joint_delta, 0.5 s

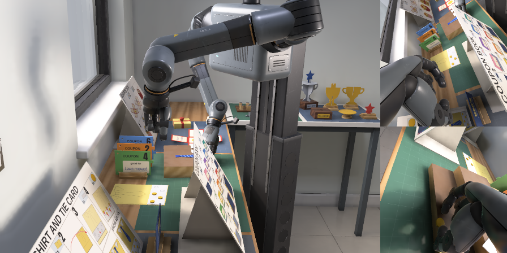R joints -31 69 -72 104 -89 -37 123, 44 -204 22, -1 -1 -100, 89 45 -2, 10, tips 17 27 107, 26 65 109, 6 44 75, -13 40 66. L joints 85 69 -90 99 124 -67 -76, 541 205 333, 8 19 -98, 37 91 21, 10, tips 17 -28 107, 26 -65 109, 6 -44 74, -13 -40 67. Torso joints 830. Base. Camera 1070 1074 717, -55 -77 -32, -82 58 1

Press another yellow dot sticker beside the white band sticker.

R500496500494498498500501t500499501i500495500m500500500r500500500 L500500500501500500501501t501500500i500500500m500500500r500500500 B500500500
